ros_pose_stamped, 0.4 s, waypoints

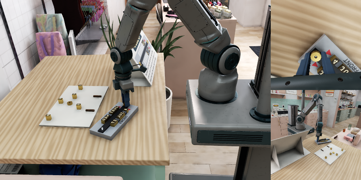R 435 -1 42, 0 0 -100, -46 89 0, 25. Base. Camera 254 916 629, 13 -86 -49, -99 -11 -6
pose: {position: {x: 0.4349, y: -0.0015, z: 0.0423}, orientation: {x: 0.234, y: -0.972, z: 0.000, w: 0.000}}
gripper: {position: 0.0246}
base: {forward: 0.0000, left: 0.0000, turn_left: 0.000}

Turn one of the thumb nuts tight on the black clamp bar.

pose: {position: {x: 0.4357, y: 0.0008, z: 0.0437}, orientation: {x: 0.356, y: -0.934, z: -0.001, w: -0.004}}
gripper: {position: 0.0384}
